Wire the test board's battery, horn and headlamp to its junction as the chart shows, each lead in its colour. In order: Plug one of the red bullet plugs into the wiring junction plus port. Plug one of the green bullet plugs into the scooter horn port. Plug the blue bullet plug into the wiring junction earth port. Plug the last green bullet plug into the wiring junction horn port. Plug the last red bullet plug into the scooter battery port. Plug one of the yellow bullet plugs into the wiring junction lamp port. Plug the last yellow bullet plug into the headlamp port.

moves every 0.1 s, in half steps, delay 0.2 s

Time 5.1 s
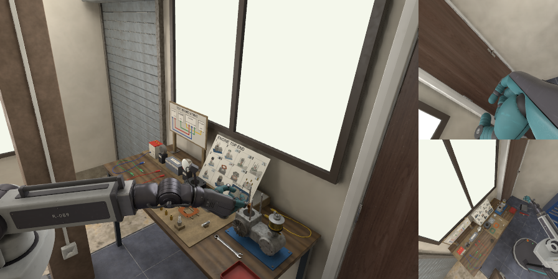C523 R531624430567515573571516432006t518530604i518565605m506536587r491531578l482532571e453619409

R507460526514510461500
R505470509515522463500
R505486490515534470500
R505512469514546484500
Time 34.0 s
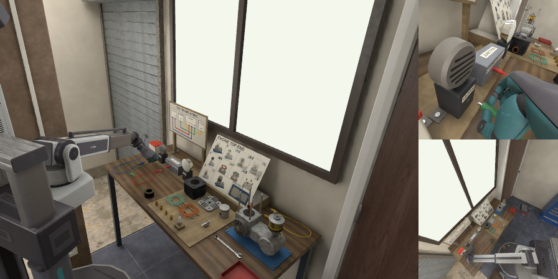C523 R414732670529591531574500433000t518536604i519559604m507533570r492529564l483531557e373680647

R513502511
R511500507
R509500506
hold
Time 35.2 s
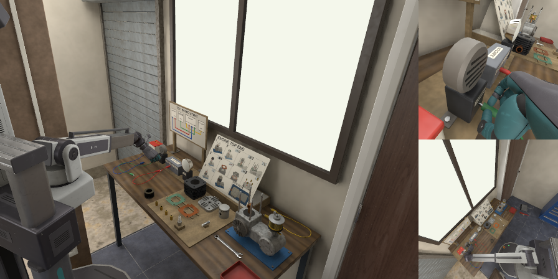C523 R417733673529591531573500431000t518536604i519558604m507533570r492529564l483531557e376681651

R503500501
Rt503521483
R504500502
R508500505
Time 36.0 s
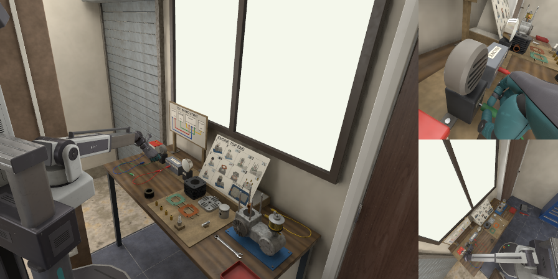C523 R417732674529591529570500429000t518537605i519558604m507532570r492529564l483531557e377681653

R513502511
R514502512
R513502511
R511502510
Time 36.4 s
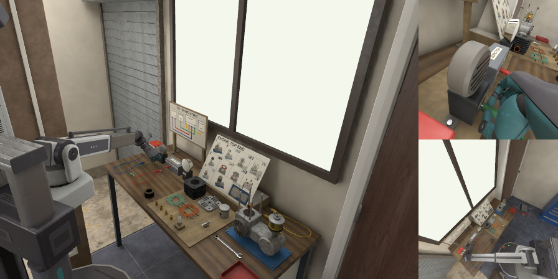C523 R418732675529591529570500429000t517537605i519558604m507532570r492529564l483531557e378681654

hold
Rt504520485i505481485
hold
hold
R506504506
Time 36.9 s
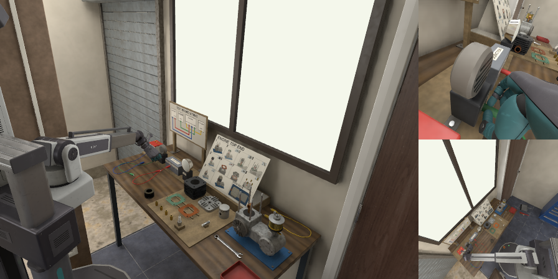C523 R419732675529591529570500429000t516537605i519558604m507532570r492529564l483531557e379681654

R503504501
R499502498
R495502496
hold
R498502497
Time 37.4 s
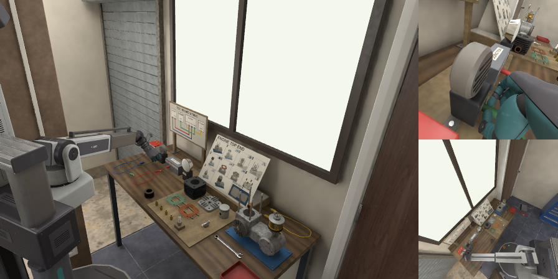C523 R419732675529591529571500429000t517537605i519558604m507532570r492529564l483531557e378681654

hold
hold
hold
R500500500
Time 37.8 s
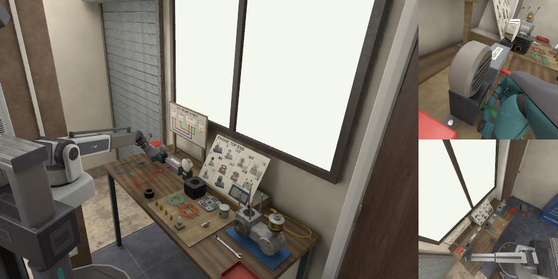C523 R419732675529591529571500429000t518536605i519557604m507532570r492529564l483531557e378681654

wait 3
R502500499
hold
hold
R500500500
Rt500515489i503486490
Rt500505497i501496497r500500499
Rt500499500i500501500r500499500
Rr499500500
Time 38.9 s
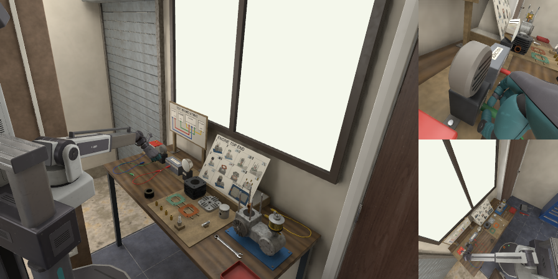C523 R419732675529591529571500429000t518536605i519557604m507532570r492529564l483531557e378681654

Rt500498500r500501500
Ri499501501r500501500
Rt500496501i499503501
Rt500494501i499508501m500500503r499500503l500500502
Rt500496500i499509501m499502511l499500509
Rt499499498i499504500m500501508r499501510l500500506
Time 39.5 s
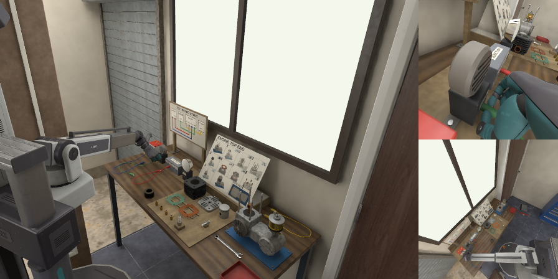C523 R418732675529591529571500429000t518533605i519560604m507532570r493529565l483531557e378681654

Rm500501506l500501509
Ri500498500m500501503r499501507l500501506
R502496499m500501503r500501503l500500502
R497486495m500501503r500501502l500501502
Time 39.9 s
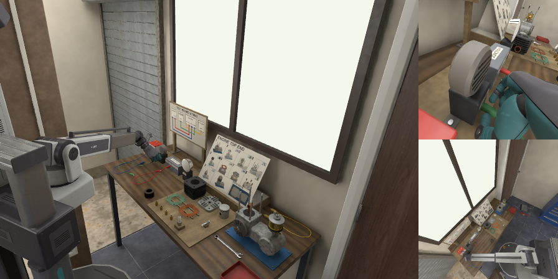C523 R418732675529591529571500429005t518530604i518567605m507533578r492530574l483531564e378681654

R487476489m500501503l500501503
R465470484501498502500m499501503
R442474482502492503500m499501503
R417492483500486504500m500501503
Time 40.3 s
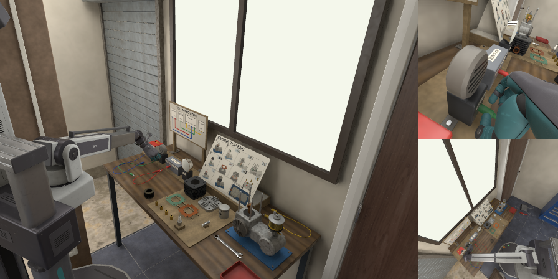C523 R417730674529591529571500429005t517530604i518566605m507535582r491531578l482532569e377679652

R401510483500484504500m500501503l500500501
R394518483501484506500
R398518483501484506500
R420514488500486504500
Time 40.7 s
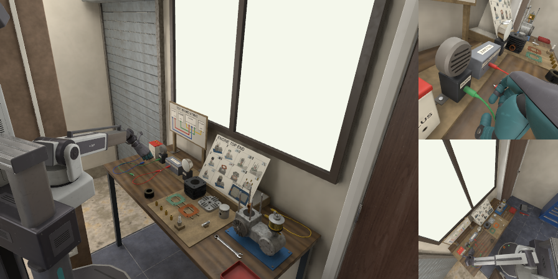C523 R400728670524592532576503435005t517530604i518566605m506536586r491531578l482532570e363676645

R448510492500490504500
R476504496
R492502498
hold
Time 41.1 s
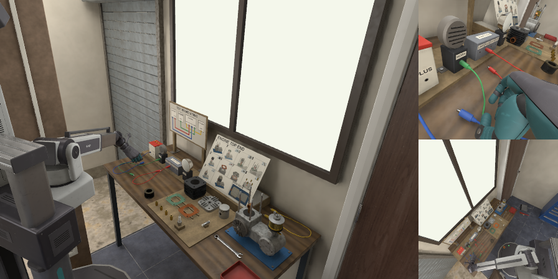C523 R383731667518592535582505443005t517530604i518566605m506536587r491531578l482532570e349677639

R503500501
R505500504
R509508511498502497500
R514516519495506496500
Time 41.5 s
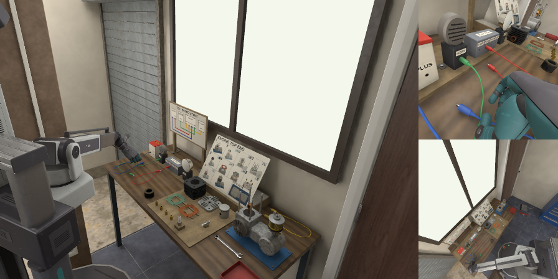C523 R381731667517592535582506444005t517530604i518566605m506536587r491531578l482532570e348677638

R520526530493508493500
R525532537495510491500
R519534531496508493500
R514532519498504497500
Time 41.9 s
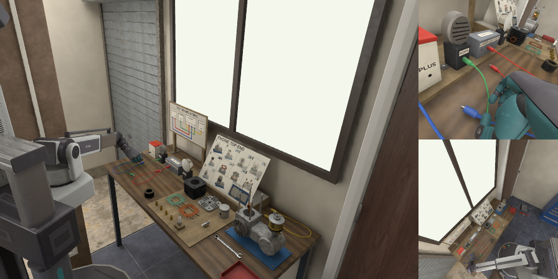C523 R384734671522592532581502441005t517530604i518566605m506536587r491531578l482532570e349681645

R508528509499502498500
R505522504
R503514501
R503508501
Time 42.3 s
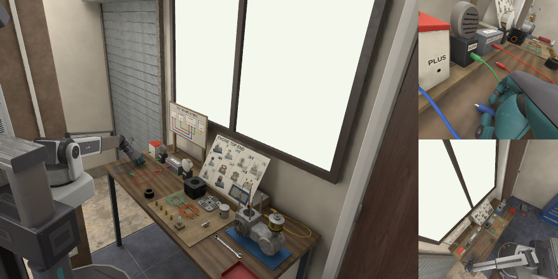C523 R387741675526592529578497437005t517530604i518566605m506536587r491531578l482532570e350688652

hold
hold
Rt500502501i500498500
Rt500505500i501495499
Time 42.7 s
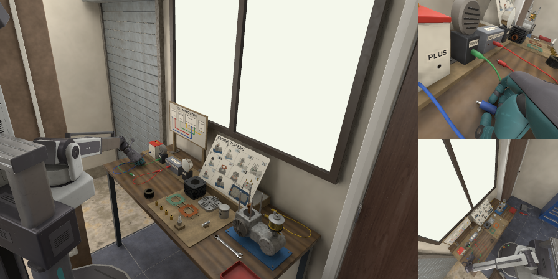C523 R387743676526592529578497437005t517530603i518566605m506536587r491531578l482532570e350690652

R502500499
Rt500503500i501495499
Ri501495499
Rt500498500i500498499
Rt500502499i500496498m500500498r500499497l501500499
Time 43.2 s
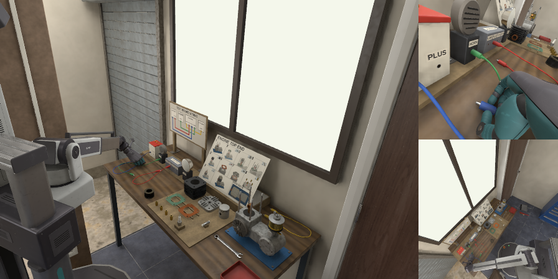C523 R387743675526592529578497437000t517535604i519561604m506536587r491531578l482532570e350690652

Rt501506497i501493496m500498496r500499496l501499496
Rm500498496r500499496l502499496
Rt500506497i501493496m500498496r500499496l502499496
Rt500506497m500498496r500499496l502500496
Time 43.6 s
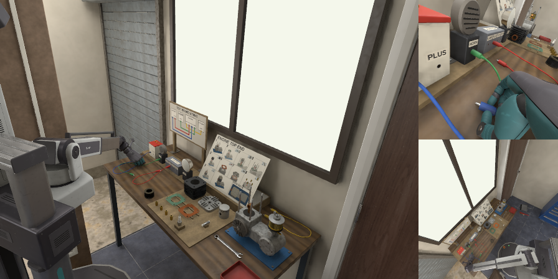C523 R387743676526592529578497437000t518535604i519559604m506535585r492531576l482532568e350690652

Rt500505498i501494497m500499496r500499496l501499496
Rt500503499i501496498m500499496r500499496l501499496
Rt500502499m500499496r500499496l500500498
Rm500500497r500500496
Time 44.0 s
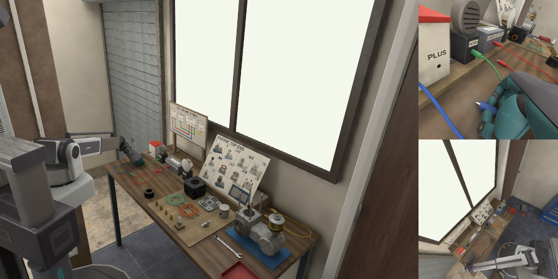C523 R387743676526592529578497437000t518535604i519559604m506533580r492530572l484531563e350690652

Rl500501501
R503498501
R503490501
R503478501
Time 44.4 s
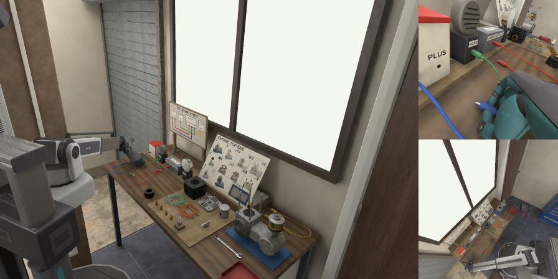C523 R387743675526592529578497437000t518535604i519559604m507533576r492529569l483531560e350690652

R503460501
R502450499
R502466499
hold
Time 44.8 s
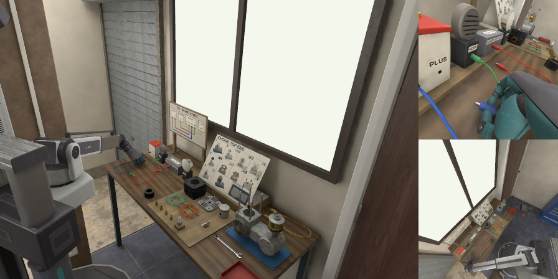C523 R387739676526592529578497437000t518535604i519559604m507533576r492529569l483531561e351686652

hold
hold
R512482493501502502500t500503498m500500501r500500499l500500502
R525464483502502503500t501504497i501494497m500500499r500500497l501500500
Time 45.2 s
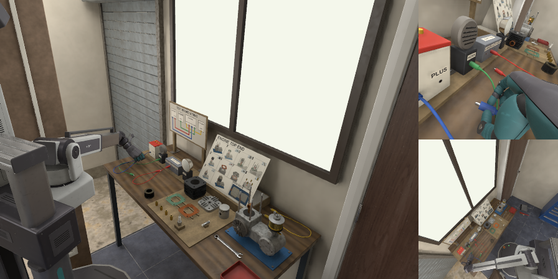C523 R387734676526592529578497437000t518535604i519559604m507533576r492529569l483531561e351682652

R542454465506504506500m500500497r500500496l501500498
R555452452508508509500m500500496
R564456444509508511500m500500496r500500496l500500498
R569464439511508510500
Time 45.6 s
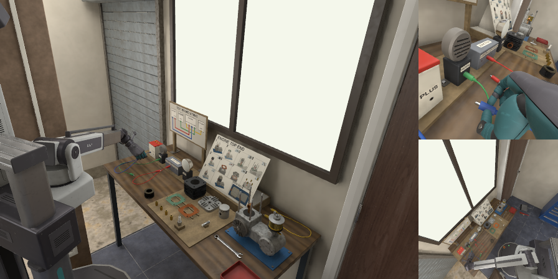C523 R392728672525592530577501436000t518536604i519559604m507533575r492529567l483531560e355676648

R570472438511508510500
R569478437511510510500
R571488436511510510500
R573496435511510510500
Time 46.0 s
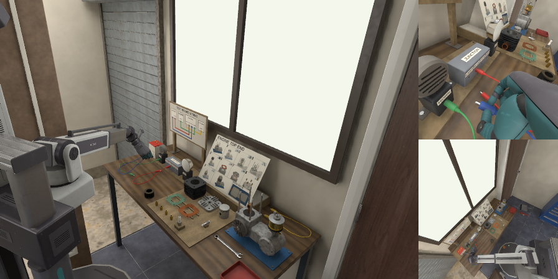C523 R407719658519591537572513432000t519536604i519559604m507533571r492529565l483531557e370666634

R573506435511510510500
R571514436511510510500
R569522437512508509500
R566526443512508509500t499505497i501493496m500500499r499500498l501500500
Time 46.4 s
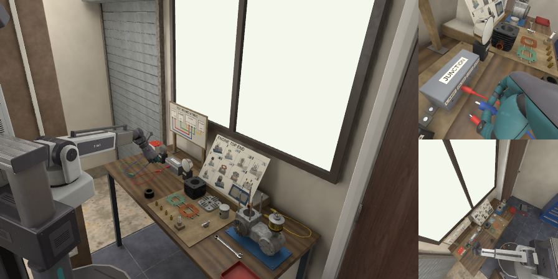C523 R420718646515589542566523429000t519536604i519559604m507533571r492529565l483531557e384663620

R560532461509508506500t499506497i501492496
R551538483505506504500t500507496i502491495
R533536501t501508495i502490494
R520526509t501509494
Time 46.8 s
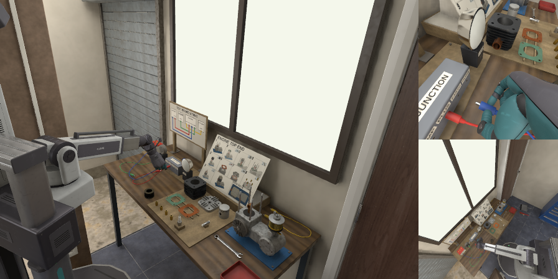C523 R435725635512586549560533427000t518536604i519559604m507533570r492529564l483531557e398666607

R509514506t501510494i502489493
R504504502
hold
Rt501509494i499492495
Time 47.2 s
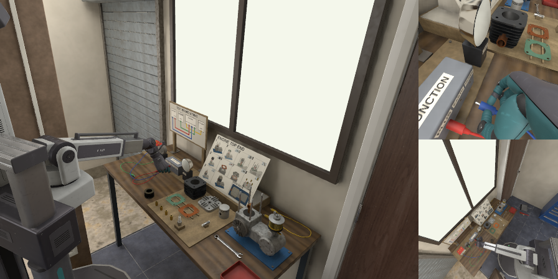C523 R439730636512586550559534427000t518536604i521558604m507533570r492529564l483531557e403671608

Rt501505496i497495497
Ri497496498
hold
R498500501t500504497
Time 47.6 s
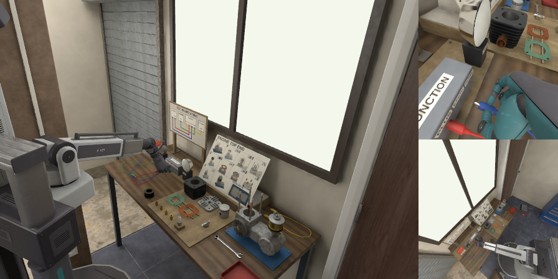C523 R439729636512586550559534427000t518536605i520558604m507533570r492529564l483531557e402671608

hold
hold
R503500501
hold
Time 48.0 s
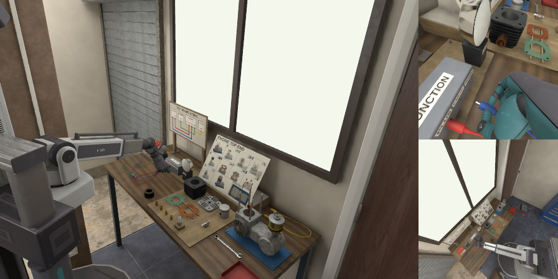C523 R438729636512586550559534427000t518536604i519559604m507533570r492529564l483531557e402671608

R504502502501498502500
R506508506504496502500
R511512510507496503500
R516516514508494502500
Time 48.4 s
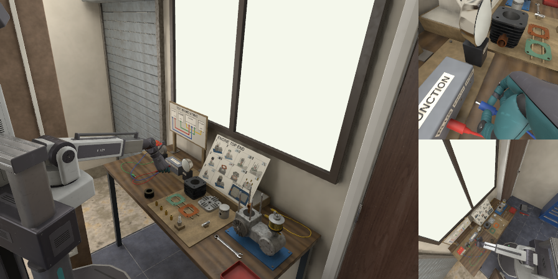C523 R438729636512586550559534427000t518536604i519559604m507533570r492529564l483531557e403671608

R518516515508494505500
R518514515507494503500
R516508514
R513504511
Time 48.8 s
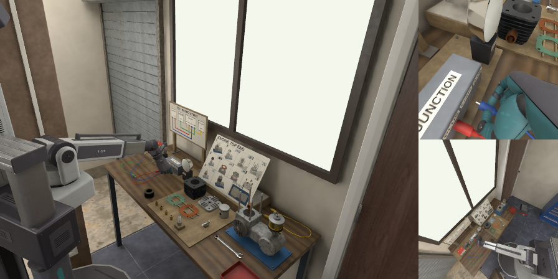C523 R442733639507583555561540432000t518536604i519559604m507533570r492529564l483531557e406674608

R512500509501500502500
R509500506
R506500506
Rt501505496i502493496
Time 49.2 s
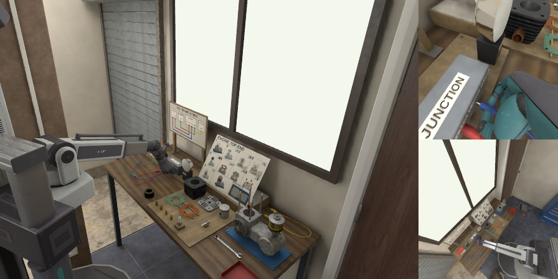C523 R444733641506582556562541433000t518536604i519559604m507533570r492529564l483531557e409675609

Rt501506496i502492496
Rt501507495i501491495
Rt501509495i501490494
Rt502510494i502489494
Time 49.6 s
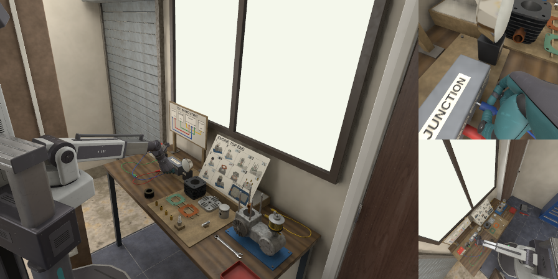C523 R444733642506582556562541433000t517536604i520559604m507533570r492529564l483531557e410675609

hold
R501500502497502502500t502516490i503485490m500500501
R502496503494504506500t503519487i504482487
R502496503494506506500t503521485i504481486m501500500r500500499
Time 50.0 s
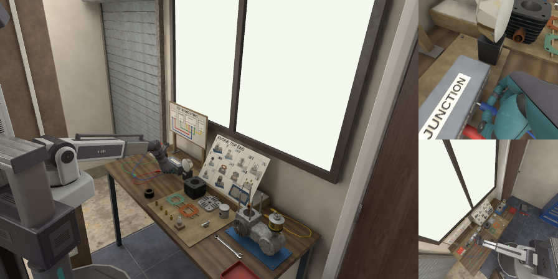C523 R444733642506582556562541433000t518536604i520558604m507533570r492529564l483531557e410675609

Ri504482487m500500499
hold
hold
hold
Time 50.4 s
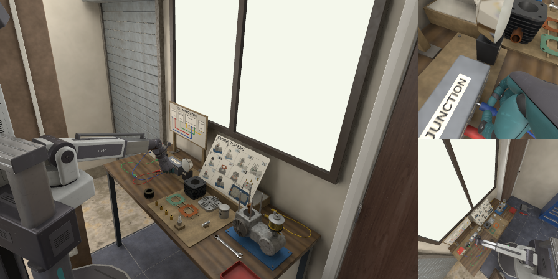C523 R444733642506584554559541430000t517536605i519557603m507533570r492529564l483531557e411673612

R504500502
R508500505
R509500506
R510500508t504521483
R510500508
R511500510
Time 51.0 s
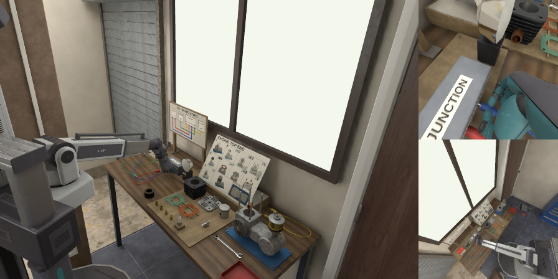C523 R445733642505584554559541430000t516536605i519557603m507533570r492529564l483531557e411673612

R512502512
R513502513
R511502510
R510502508
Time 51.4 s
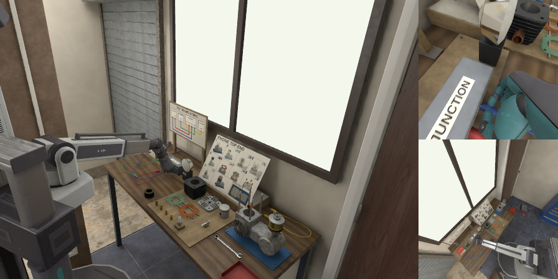C523 R446733643506584554558541430000t516537605i519557603m507533570r492529564l483531557e412673613

hold
hold
R505504504t506521483i504483488
R501504502
R497502499
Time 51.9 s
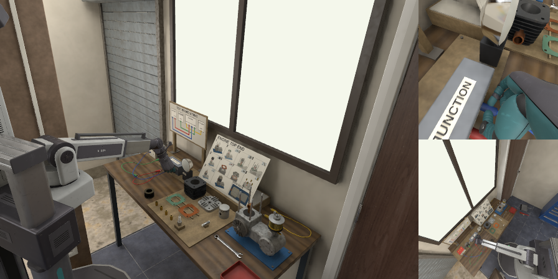C523 R446732643506584554558541430000t516537605i519557603m507533570r492529564l483531557e413673613

R495502496
R495502496499500503500
hold
R499502498
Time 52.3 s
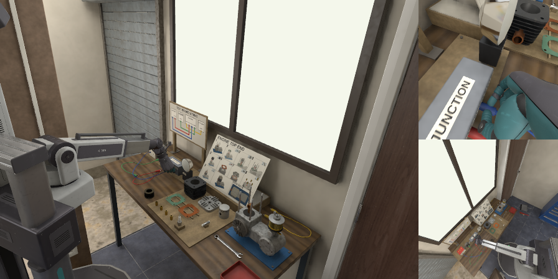C523 R445733643506584554559541430000t518536605i519557603m507533570r492529564l483531557e412673613

hold
R500500500
hold
hold
hold
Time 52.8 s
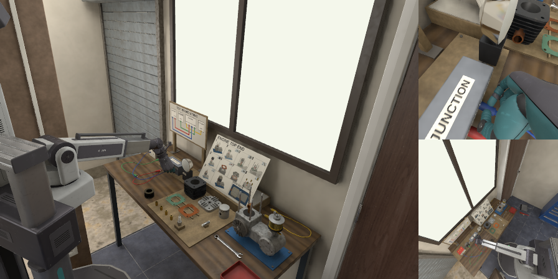C523 R445733643505584554558541430000t519536605i519557603m507533570r492529564l483531557e412673613

R500500500
hold
Rt503522481i504483489
hold
Rt503522483i504484490
Rt501511493i501492496
Rt500499500i500500499r500501500l499500500
Ri500501500r500500501l499500500
Rr500499500l501500500
Rt500499499r500499500l501500500
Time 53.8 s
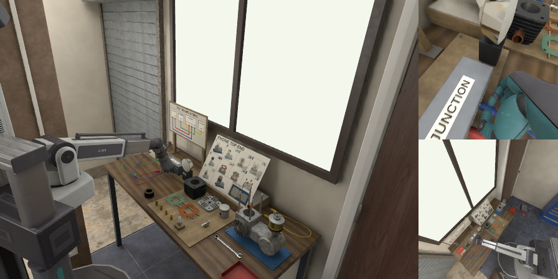C523 R445733643505584553558541430000t518536606i519559604m507533570r492529564l482530557e412673613

Rt500498500i500501500r500500499
Rt500495499i499505501m500500502r500501501l500500502
Rt499493500i498508501m500500506r499501506l501499505
Rt499496499i499506501m500500509r499500506l500501509
Rt500500499i500502500m500502508r499502509l500501506
Rt500502499m500501505l500502508
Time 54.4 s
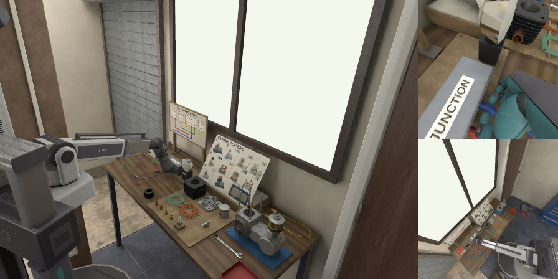C523 R445733643505584554558541430003t518530605i518564605m507533572r492529567l483530558e412673613

Ri500499500m500501503r500502504
R499492498m500501503r500501503l500501505
R493480493m500501503
R475468490499504498500m500501503r500500501
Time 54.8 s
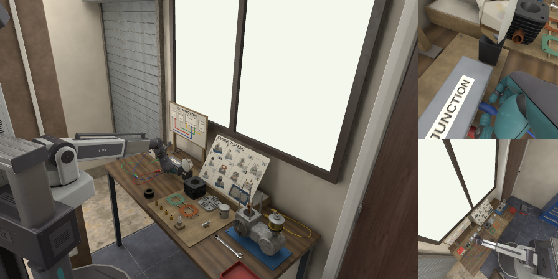C523 R445733643505584554558541430005t518530604i518566605m507534580r491531576l482531568e412673613

R449462489497510495500m499501503
R420468492494520490500m499501503
R396482498490530487500m500501503
R384492503487534487500m500501502
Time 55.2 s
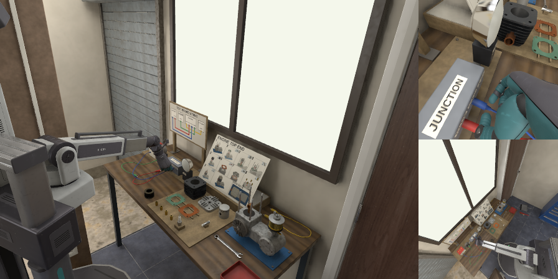C523 R441728641507585553557540429005t518530604i518566605m507535583r491532578l482532570e406668611

R383498504487536487500
R382502502487536489500
R380502503487534489500
R383504504485534491500
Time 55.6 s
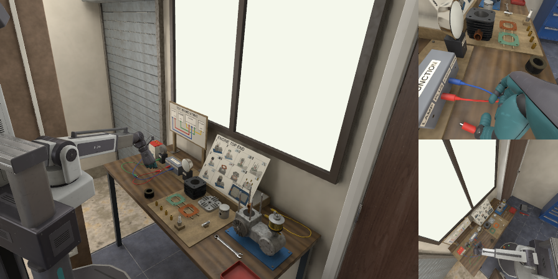C523 R417724640527587542542529414005t518530604i518566605m506536586r491532578l482532570e382667619

R383508504485534491500
R385516504483534492500
R385524504484534493500
R404528504486530497500
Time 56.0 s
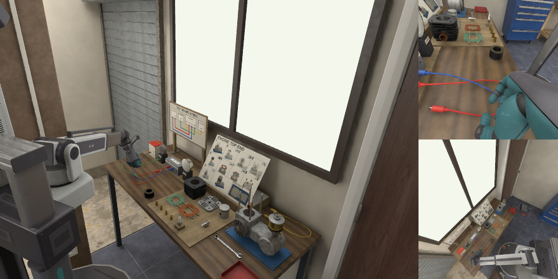C523 R392724639543587525521517404006t518530604i518566605m506536587r491532578l482532570e360671629

R431526502489522497500
R462518502493512500500
R485508502
hold
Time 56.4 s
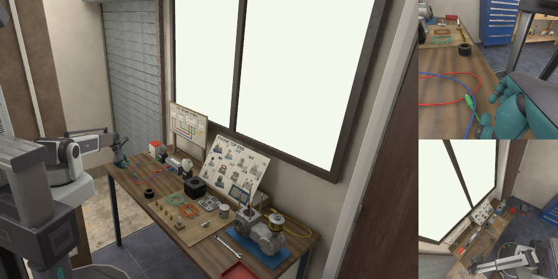C523 R372729639551586507501507400006t518530604i518566605m506536587r491532578l482532570e344678640

hold
hold
hold
R517502494498506504500
R535504488493512507500
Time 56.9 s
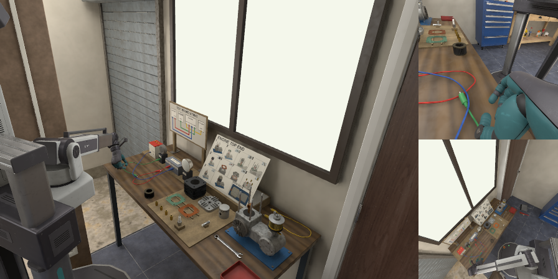C523 R370730639550586505499506400006t518530604i518566605m506536587r491532578l482532570e343679641

R552504482490518511500
R562508479491520512500
R560520480493516511500
R552534485495510508500
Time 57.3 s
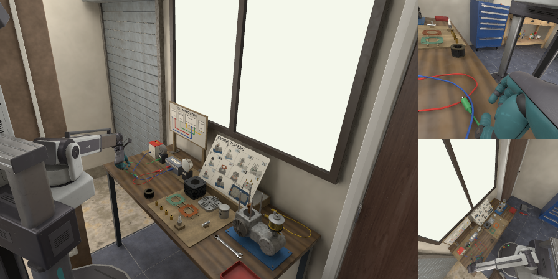C523 R374731637547588499493503400006t518530604i518566605m506536587r491532578l482532570e352680642

R534538491497506502500
R521536496
R515524505500500500500
R516514514
